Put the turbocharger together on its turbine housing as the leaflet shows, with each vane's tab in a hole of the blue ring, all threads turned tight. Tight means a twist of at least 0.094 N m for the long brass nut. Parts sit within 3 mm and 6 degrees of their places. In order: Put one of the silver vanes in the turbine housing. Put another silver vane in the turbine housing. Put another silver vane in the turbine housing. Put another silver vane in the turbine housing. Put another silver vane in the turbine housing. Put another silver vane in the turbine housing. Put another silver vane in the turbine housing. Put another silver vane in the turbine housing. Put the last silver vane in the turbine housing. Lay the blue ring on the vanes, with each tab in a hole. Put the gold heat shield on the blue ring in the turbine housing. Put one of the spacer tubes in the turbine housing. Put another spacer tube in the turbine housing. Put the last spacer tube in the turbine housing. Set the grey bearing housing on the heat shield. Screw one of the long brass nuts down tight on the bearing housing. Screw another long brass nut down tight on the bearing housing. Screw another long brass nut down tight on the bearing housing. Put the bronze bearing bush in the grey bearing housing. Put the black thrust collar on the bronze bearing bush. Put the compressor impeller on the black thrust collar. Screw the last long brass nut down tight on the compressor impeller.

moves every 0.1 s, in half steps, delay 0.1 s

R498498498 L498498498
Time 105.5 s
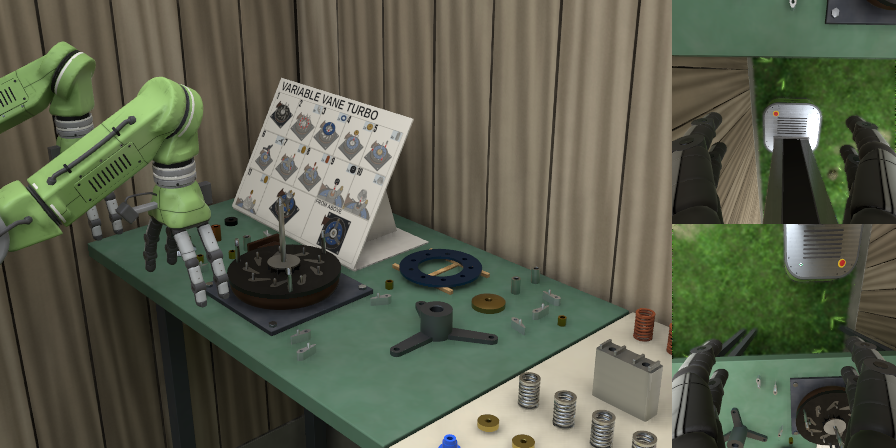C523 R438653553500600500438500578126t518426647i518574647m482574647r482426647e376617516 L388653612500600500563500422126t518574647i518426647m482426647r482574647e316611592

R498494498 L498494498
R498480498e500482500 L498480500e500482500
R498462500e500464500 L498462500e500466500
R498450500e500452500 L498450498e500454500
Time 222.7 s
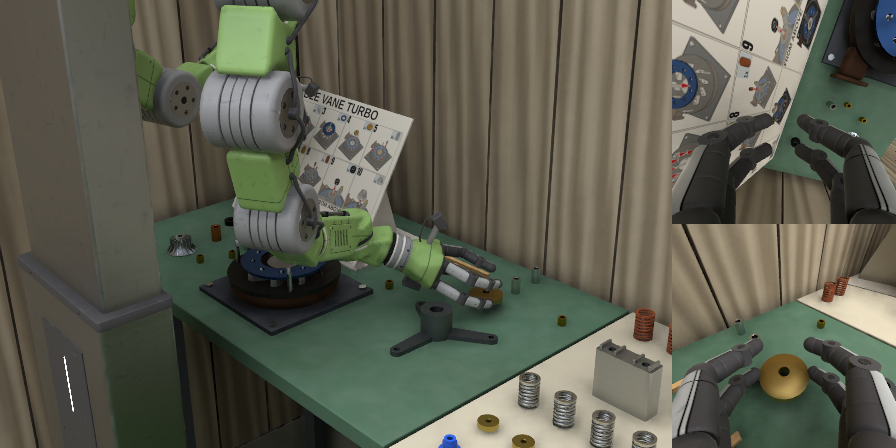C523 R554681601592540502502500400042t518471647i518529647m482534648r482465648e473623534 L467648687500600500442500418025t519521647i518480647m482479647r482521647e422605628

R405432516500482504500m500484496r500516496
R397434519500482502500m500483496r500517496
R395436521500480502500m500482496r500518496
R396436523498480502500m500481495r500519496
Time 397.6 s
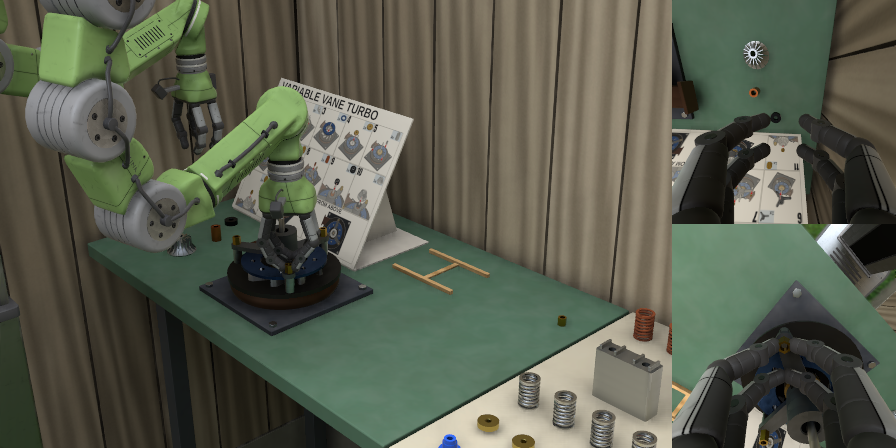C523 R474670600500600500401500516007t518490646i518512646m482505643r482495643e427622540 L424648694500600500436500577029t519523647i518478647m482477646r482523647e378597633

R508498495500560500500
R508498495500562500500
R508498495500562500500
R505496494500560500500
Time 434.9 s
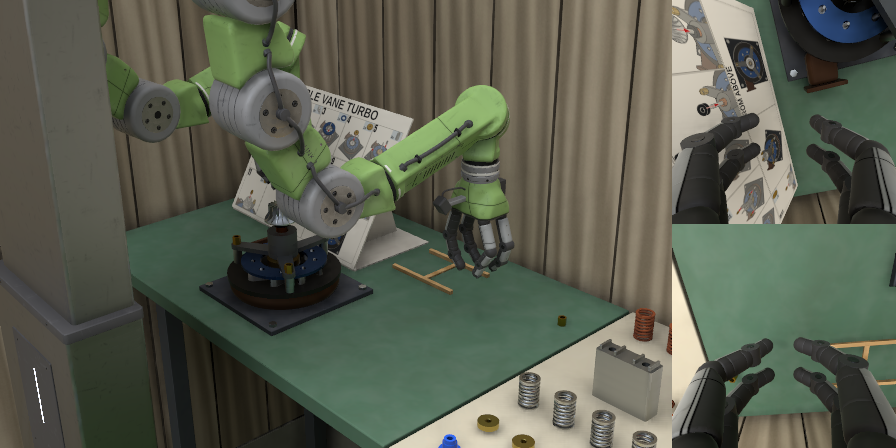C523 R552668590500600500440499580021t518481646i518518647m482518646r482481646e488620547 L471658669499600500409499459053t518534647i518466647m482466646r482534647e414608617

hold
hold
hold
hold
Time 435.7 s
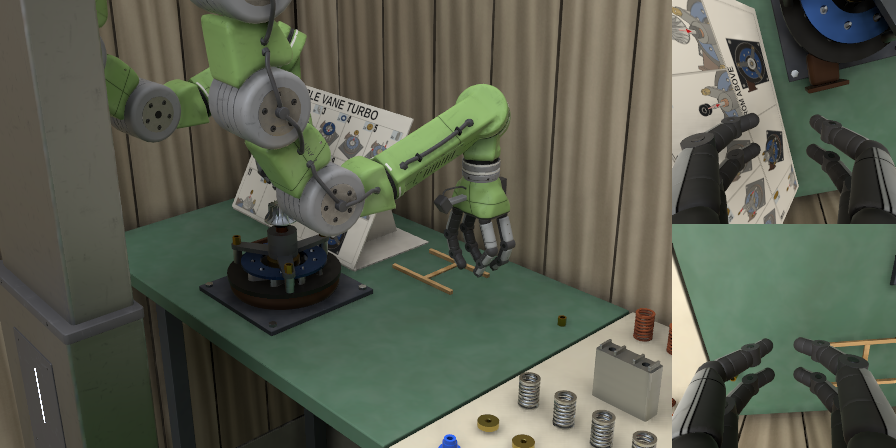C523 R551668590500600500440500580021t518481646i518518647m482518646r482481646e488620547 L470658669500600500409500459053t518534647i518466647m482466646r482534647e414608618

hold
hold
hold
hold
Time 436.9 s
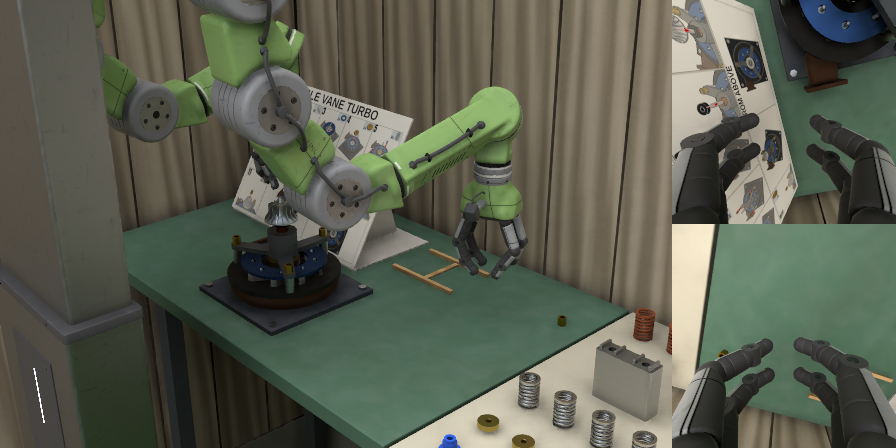C523 R557670589500600500406500534021t518481646i518518647m482518646r482481646e492618548 L470658669500600500409500459053t518534647i518466647m482466646r482534647e414608618

R535510489500406498500
R535510487500406498500
R535512487500406498500
R535512489500404500500
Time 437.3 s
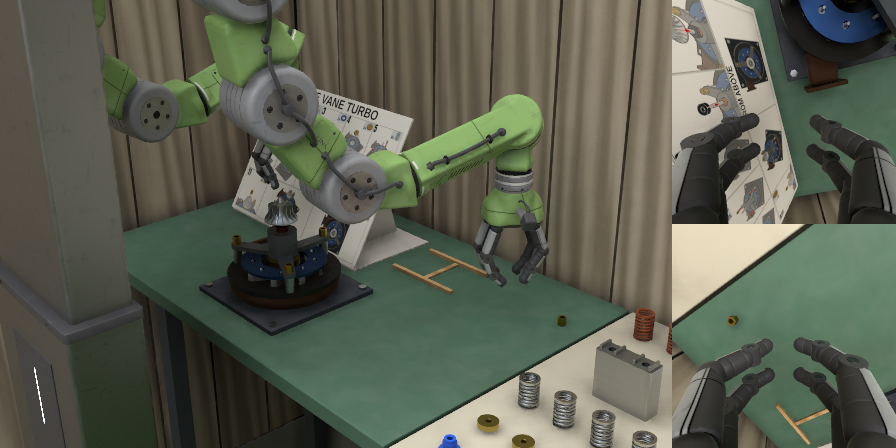C523 R565673586500600500405500468021t518481646i518518647m482518646r482481646e498616549 L470658669500600500409500459053t518534647i518466647m482466646r482534647e414608618

R537512489500404500500
R537512489500406498500
R535514489500406498500
R535516489500406498500
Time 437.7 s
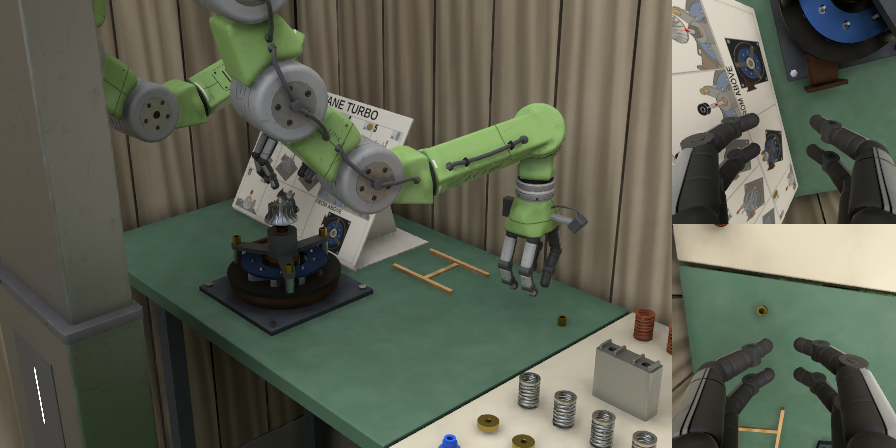C523 R573676584500600500447499415021t518481646i518518647m482518646r482481646e504612550 L470658669500600500409500459053t518534647i518466647m482466646r482534647e414608618

R533518489502410498500
R531520489502418500500
R523522492500440498500
R514524495500462498500
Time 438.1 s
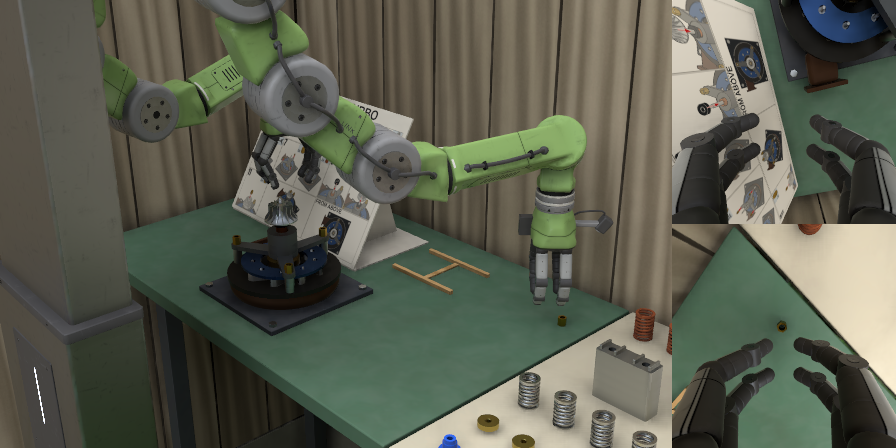C523 R580680582500600500501500400021t518481646i518518647m482518646r482481646e510609551 L470658669500600500409500459053t518534647i518466647m482466646r482534647e414608618

R502518498500482498500
hold
hold
hold
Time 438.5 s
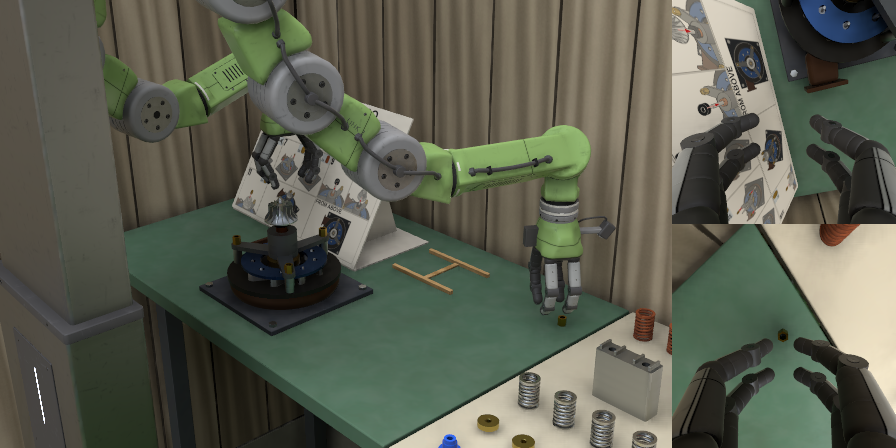C523 R580683582500600500509500400021t518481646i518518647m482518646r482481646e510609551 L470658669500600500409500459053t518534647i518466647m482466646r482534647e414608618

hold
hold
R498502498
hold
hold
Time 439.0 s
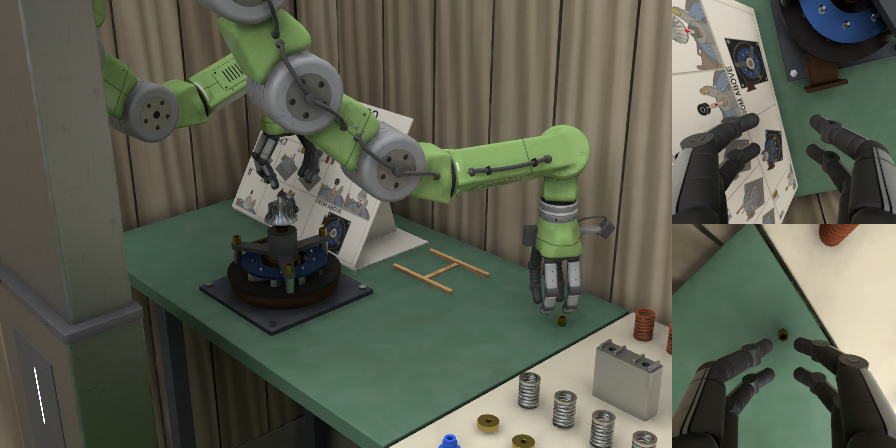C523 R580683582500600500509500400021t518481646i518518647m482518646r482481646e510609551 L470658669500600500409500459053t518534647i518466647m482466646r482534647e414608618

hold
R498514500502498500500
R500528502
R500534500
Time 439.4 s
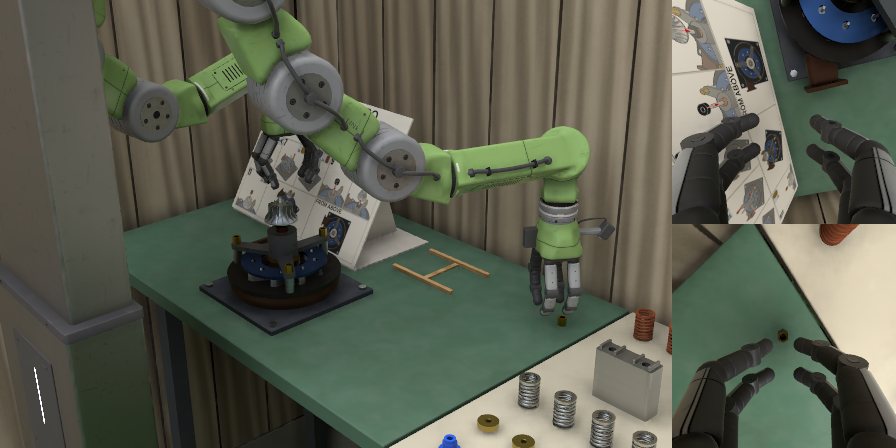C523 R580685582500600500510500400021t518481646i518518647m482518646r482481646e511609551 L470658669500600500409500459053t518534647i518466647m482466646r482534647e414608618

R498528500500500500500
R498516498
hold
hold
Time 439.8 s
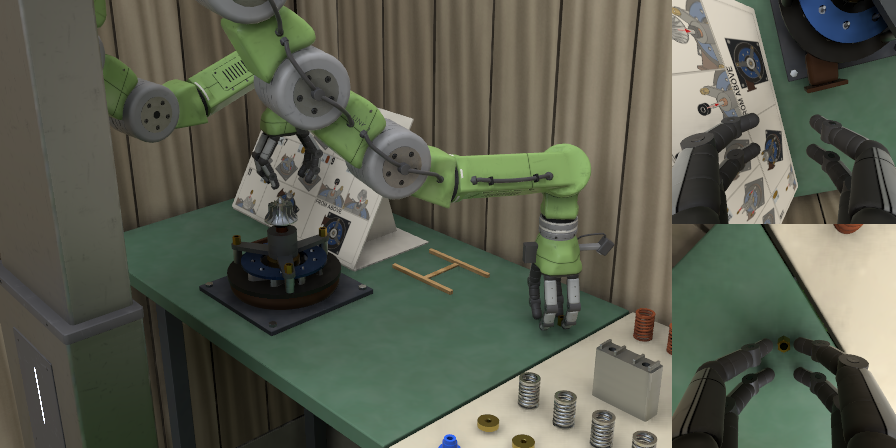C523 R581690582500600500510500400021t518481646i518518647m482518646r482481646e512609552 L470658669500600500409500459053t518534647i518466647m482466646r482534647e414608618

hold
Rt500502501i500497500m500498501r500502501
R498500500t500504501i500495500m500496501r500504501
Rt500505500i500495500r500505500
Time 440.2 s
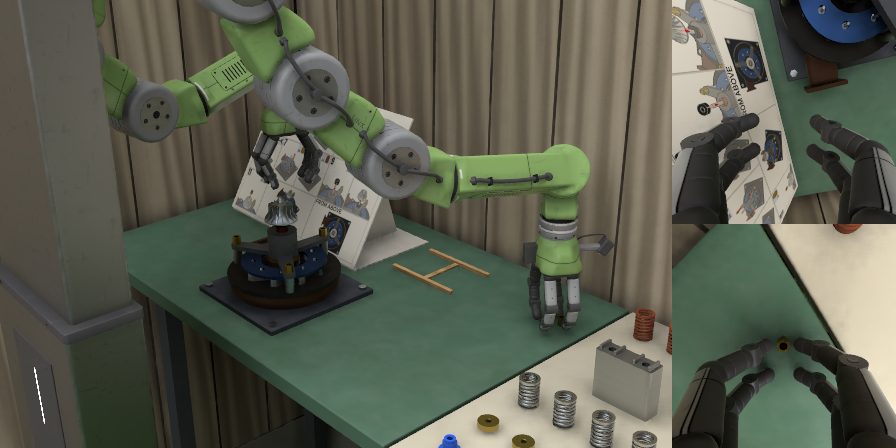C523 R581690582500600500510500400019t518482647i518517647m482518647r482482647e512609552 L470658669500600500409500459053t518534647i518466647m482466646r482534647e414608618

Rt500506500i500495500m500494500r500506500
Rt500502499i500498499m500497499r500503499
Rt500510496i500486494m500486494r500514494
Rt500520490i500471485m500473485r500527485
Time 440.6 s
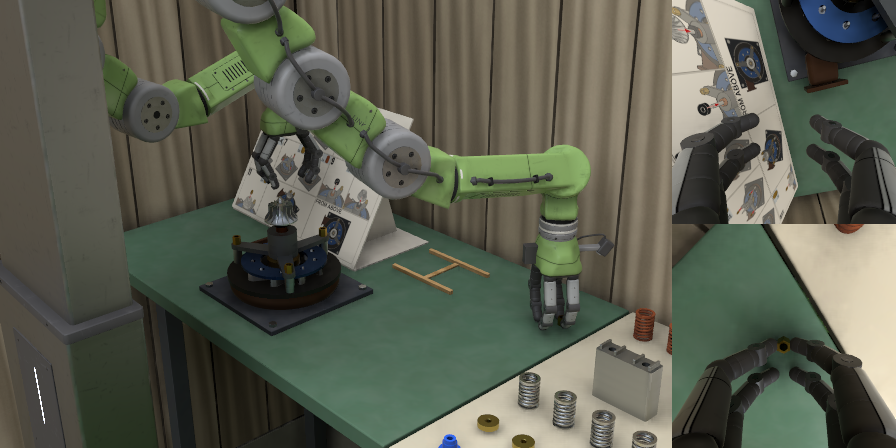C523 R581690582500600500510500400011t518487647i518513647m482512646r482488646e512609552 L470658669500600500409500459053t518534647i518466647m482466646r482534647e414608618

Rt500526485i500464478m500468479r500533479
Rt500524486i500466479m500474483r500527483
Rt500524487i500467480m500474484r500526484
Rt500523488i500467481m500475485r500525485
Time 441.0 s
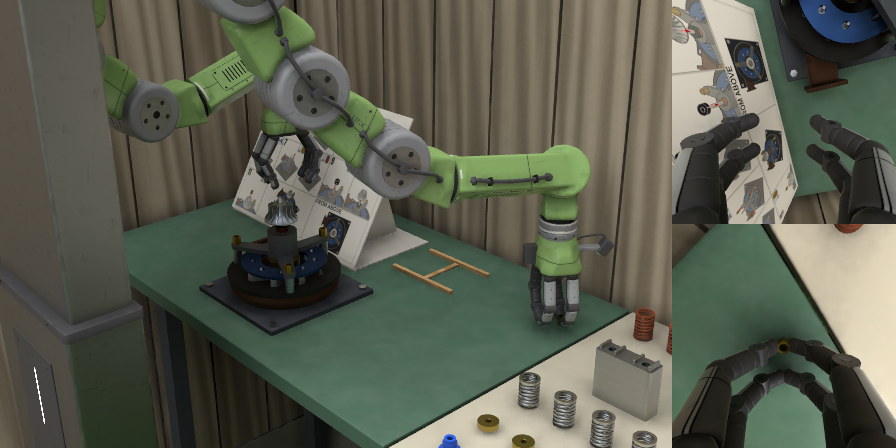C523 R581690582500600500510500400006t518489646i518511646m482505643r482495643e512609552 L470658669500600500409500459053t518534647i518466647m482466646r482534647e414608618

hold
hold
R490476501500498500500
R478454504500492500500t500522488i500468481r500524485
R449444512500480500500i500469482m500476486r500524486
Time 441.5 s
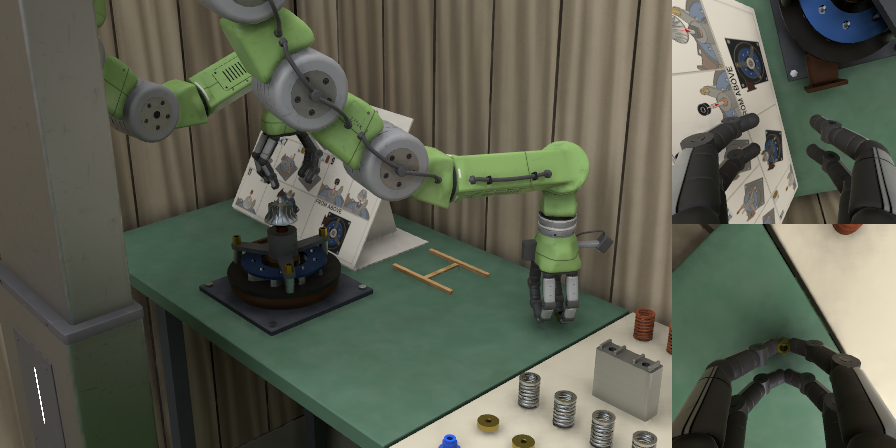C523 R579686583500600500512500401007t518489646i518511646m482505643r482495643e509610551 L470658669500600500409500459053t518534647i518466647m482466646r482534647e414608618

R418444521500468500500
R396444527500460500500
R388446530498456502500
R386450530498454502500
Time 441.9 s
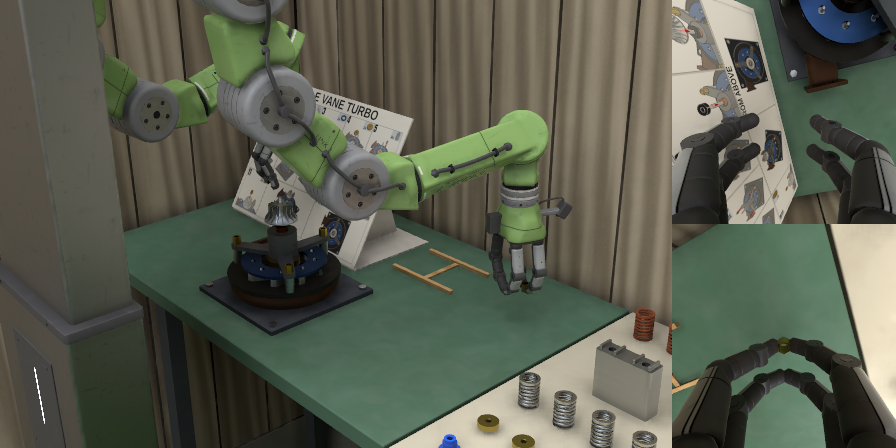C523 R560675588501600501537500407007t518489646i518511646m482505643r482495643e493616548 L470658669500600500409500459053t518534647i518466647m482466646r482534647e414608618

R386452530498452502500t500521489m500477486r500523486
R386452530500452502500
R384450530500454502500
R384452528498454502500
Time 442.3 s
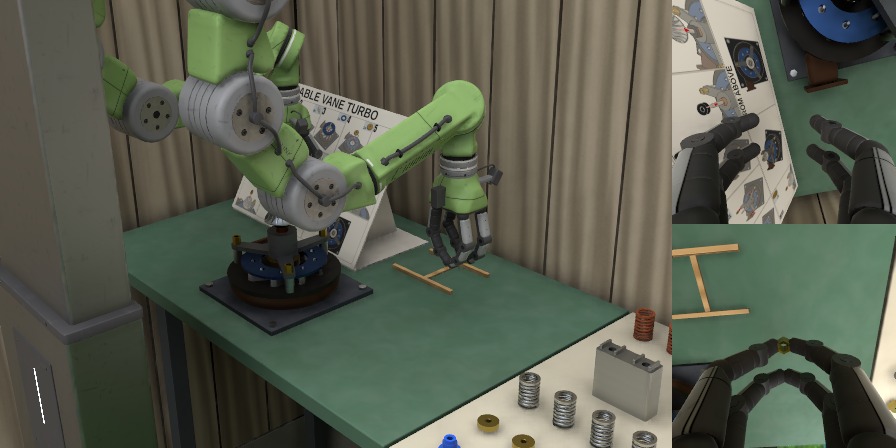C523 R537665594502600501566500425007t518489646i518511646m482505643r482495643e479617543 L470658669500600500409500459053t518534647i518466647m482466646r482534647e414608618

R384452530498454504500i500470483
R384452530500454504500e464470481
R386450530500454502500e466454477
R386450528498452502500e472444478
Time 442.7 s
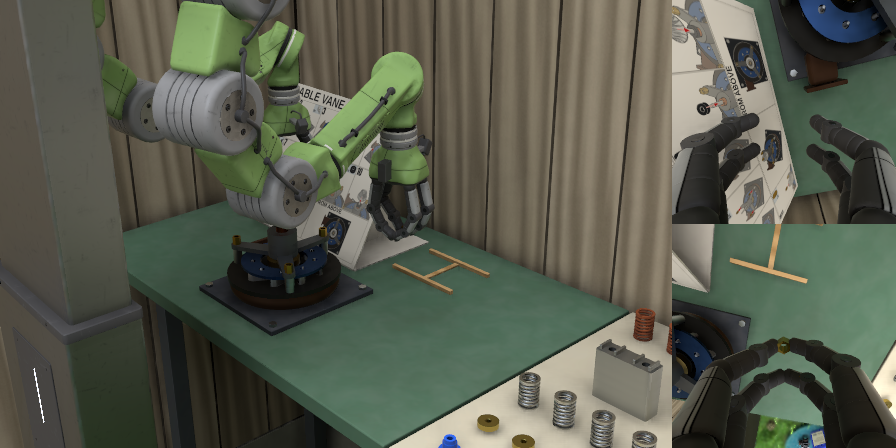C523 R514655601501600501586499450007t518489646i518511646m482505643r482495643e471612539 L470658669500600500409500459053t518534647i518466647m482466646r482534647e414608618

R384450530500452502500e478440482
R384452530500452502500e485438485
R386452530500454502500e489442491
R390456528500456502500
